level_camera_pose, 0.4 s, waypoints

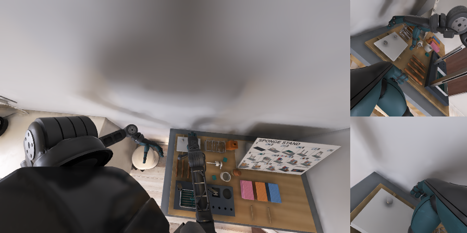R 98 814 140, 0 100 1, 10 -1 100, 96, tips 15 -20 118, 21 113 120, 4 113 121, -12 114 118. L -134 770 43, 18 35 -92, -85 -41 -33, 96, tips 15 12 123, 21 -106 124, 4 -106 125, -13 -107 122. Base. Camera 886, 0 92 39, 100 0 0
R525704285500600501510499600096t500500500i500500500m500500500r500500500 L466693261518535408415459467096t500500500i500500500m500500500r500500500 B500500500

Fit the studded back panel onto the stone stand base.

R524715285500600502510498599096t500501500i500500501m500499500
